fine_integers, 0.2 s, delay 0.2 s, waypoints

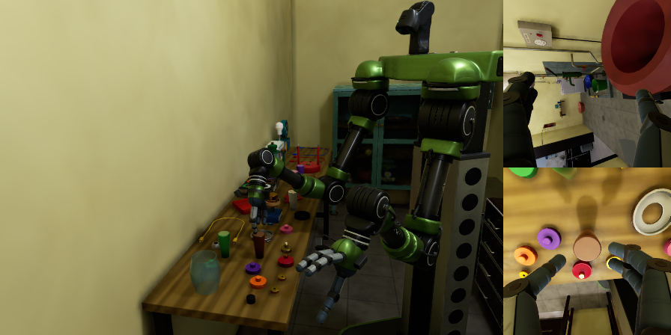R 587 -50 130, 0 -1 -100, -47 -88 0, 55, tips 0 -37 146, 12 35 146, -12 35 146. L 586 512 230, 82 47 -33, -29 -17 -94, 126, tips 0 75 145, 12 -74 147, -12 -74 147. Base. Camera 815 1122 690, -17 -94 -28, -98 19 -5
58705,-4987,12980,30422,-7633,43,5524,0,-3691,14552,1152,3539,14633,-1151,3549,14635,58580,51217,23028,-17113,9865,-6956,12610,0,7519,14543,1152,-7408,14653,-1151,-7408,14653,0,0,0

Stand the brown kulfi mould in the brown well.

58751,-5065,11009,30419,-7630,40,5599,0,-3710,14560,1151,3574,14637,-1152,3584,14639,58598,51126,23113,-17115,9863,-6959,12610,0,7519,14543,1151,-7410,14652,-1152,-7410,14652,-10,-7,0
